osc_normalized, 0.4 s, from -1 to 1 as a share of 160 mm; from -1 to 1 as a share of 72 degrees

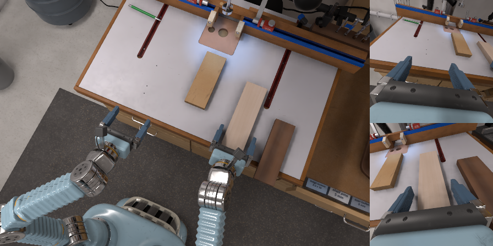R 594 -220 1027, 88 0 -47, 0 -100 0, 94. L 512 92 1065, 91 -1 -41, -1 -100 0, 94. Camera 357 -171 1952, 22 12 -97, 40 -92 -2

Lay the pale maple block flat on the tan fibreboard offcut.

[0.001, 0.002, 0.001, 0.000, 0.001, 0.004, -0.02, 0.000, 0.000, 0.000, 0.000, 0.000, 0.000, -1.00]
